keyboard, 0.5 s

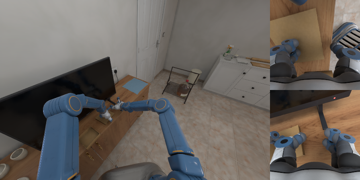R -192 705 587, -67 53 52, 70 22 67, 40, tips 0 -32 116, 15 30 117, -15 30 117. L -257 734 468, 6 99 13, 80 3 -60, 73, tips 0 48 116, 15 -47 117, -15 -49 117. Camera 777, 0 65 76, 100 0 0

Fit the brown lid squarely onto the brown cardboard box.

R> a9 f1 s5 L> a3 r16 s6 k1 q3 x2 middle -1 0 0
